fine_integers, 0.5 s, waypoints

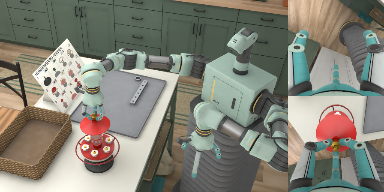R 598 -338 311, 2 -2 -100, -98 19 -3, 19, tips 0 -18 146, 16 8 145, -15 8 146. L 429 143 324, 0 0 -100, 0 -100 0, 142, tips 0 82 147, 71 -41 147, -71 -41 147. Base. Camera 1185 679 1362, -51 -59 -63, -76 65 1
59806,-33832,31097,-19907,24228,-460,1907,0,-1807,14608,1569,781,14532,-1518,767,14550,42858,14283,32401,-31407,-8,24,14210,0,8199,14658,7109,-4105,14653,-7109,-4104,14653,0,0,0

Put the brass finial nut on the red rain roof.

59959,-33854,30947,-1882,31549,-410,450,0,-216,13814,221,-326,13732,-252,-412,13706,42880,14257,32392,-31408,-8,36,14210,0,8202,14656,7109,-4105,14653,-7109,-4104,14653,0,-6,-3
